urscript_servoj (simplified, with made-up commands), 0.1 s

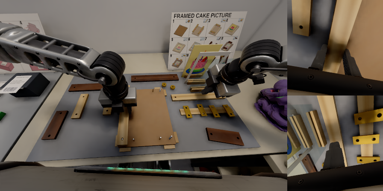R joints 116 68 -123 128 -102 68 -34, 394 -261 76, 28 3 -96, -96 -9 -28, 0. L joints 98 33 -104 131 -92 78 -78, 293 88 58, 1 0 -100, 9 -100 0, 35. Torso joints 341. Base. Head 2 53. Camera 114 3 406, 60 2 -80, 4 -100 0
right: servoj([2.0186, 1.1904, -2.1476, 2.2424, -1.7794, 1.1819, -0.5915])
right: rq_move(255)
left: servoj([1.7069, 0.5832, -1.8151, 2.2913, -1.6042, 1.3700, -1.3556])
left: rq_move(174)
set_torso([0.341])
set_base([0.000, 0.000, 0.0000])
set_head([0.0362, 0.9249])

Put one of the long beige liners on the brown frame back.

left: servoj([1.6734, 0.5783, -1.8441, 2.2849, -1.6565, 1.3513, -1.3482])
left: rq_move(252)
set_base([0.000, 0.000, -0.0001])
set_head([0.0350, 0.9232])
